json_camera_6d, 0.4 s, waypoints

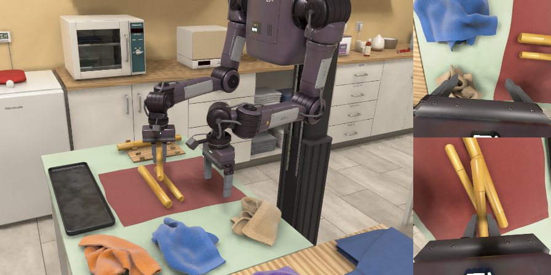R -166 75 1404, -2 93 38, -99 3 -13, 22. L 31 134 1164, -2 93 38, -45 -35 83, 110. Base. Camera 1482, 2 -93 -38
{"right": {"position": [-0.166, 0.075, 1.404], "rotation": [0.129, 0.378, -0.917, -0.992, 0.032, -0.126], "gripper": 0.022}, "left": {"position": [0.031, 0.134, 1.164], "rotation": [-0.895, 0.151, -0.420, -0.445, -0.345, 0.826], "gripper": 0.110}, "base": [0.000, 0.000, 0.000]}

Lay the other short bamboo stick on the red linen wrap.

{"right": {"position": [-0.155, 0.099, 1.357], "rotation": [0.404, 0.355, -0.843, -0.914, 0.131, -0.383], "gripper": 0.018}, "left": {"position": [0.030, 0.135, 1.164], "rotation": [-0.895, 0.150, -0.420, -0.445, -0.345, 0.826], "gripper": 0.110}, "base": [0.000, 0.000, 0.000]}
